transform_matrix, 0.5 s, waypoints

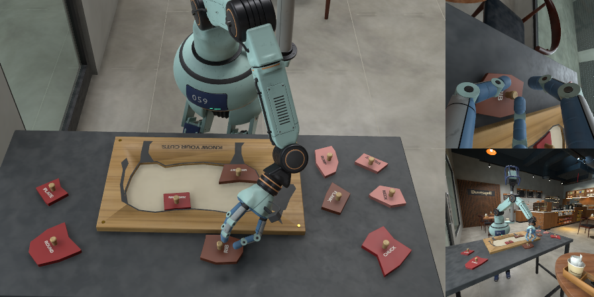R 594 269 58, 74 -36 -57, -12 -90 42, 29, tips 0 -23 147, 19 11 146, -20 12 147. Base. Camera 1291 498 1194, -63 -23 -74, -34 94 0
matrix: 0.665 -0.120 0.737 0.594 0.240 -0.900 -0.363 0.269 0.708 0.418 -0.570 0.058; gripper: 0.029; thumb: 0.000 -0.023 0.147; index: 0.019 0.011 0.146; middle: -0.020 0.012 0.147
base: 0.000 0.000 0.000

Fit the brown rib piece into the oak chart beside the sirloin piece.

matrix: 0.672 -0.149 0.726 0.586 0.218 -0.896 -0.386 0.251 0.708 0.418 -0.570 0.055; index: 0.019 0.011 0.147; middle: -0.020 0.011 0.147
